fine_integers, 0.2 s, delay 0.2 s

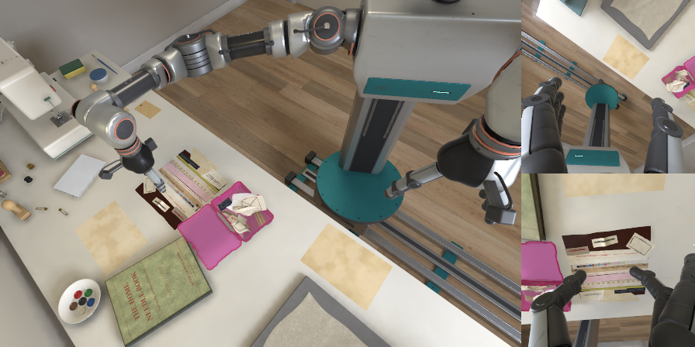R 469 -694 865, 0 0 -100, -55 -84 0, 65, tips 0 -42 145, 23 103 129, 0 40 147, -23 102 129. L 557 -41 1110, 0 0 -100, 0 -100 0, 126, tips 0 76 145, 23 -74 147, 0 -74 147, -23 -74 147. Camera 829 -259 1555, -52 -16 -84, -19 98 -7
46905,-69412,86505,30104,-8931,4,6464,0,-4215,14497,2303,10254,12900,0,4019,14693,-2303,10203,12939,55713,-4112,111038,-31414,-3,1,12610,0,7573,14487,2303,-7403,14656,0,-7403,14656,-2303,-7404,14656

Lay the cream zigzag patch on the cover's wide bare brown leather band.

done
